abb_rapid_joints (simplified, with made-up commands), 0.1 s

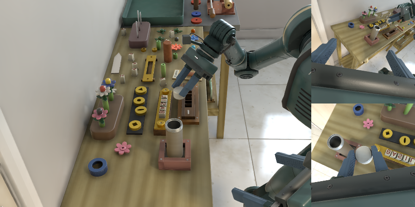R joints 33 32 -20 136 -133 99 20, 438 -135 194, 59 38 -71, 55 -84 1, 36. L joints -17 49 77 140 -58 89 -10, 265 314 335, 65 -64 -41, -70 -72 2, 110. Torso joints 378. Base. Camera 377 740 839, 12 -77 -62, -99 -11 -6
T_ROB_R: MoveAbsJ [33.0,31.7,-20.5,136.0,-133.3,98.9,19.6], v10, fine, tool0;
T_ROB_R: g_MoveTo 36.1;
T_ROB_L: MoveAbsJ [-17.1,48.8,77.2,139.7,-58.2,89.3,-9.7], v10, fine, tool0;
T_ROB_L: g_MoveTo 110.0;
Set_torso [378.4];
Set_base [0.0,0.0,0.0];

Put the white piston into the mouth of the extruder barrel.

T_ROB_R: MoveAbsJ [36.8,27.5,-26.0,133.7,-133.2,98.5,18.4], v300, fine, tool0;
T_ROB_R: g_MoveTo 33.1;
Set_base [-0.1,-0.1,0.0];
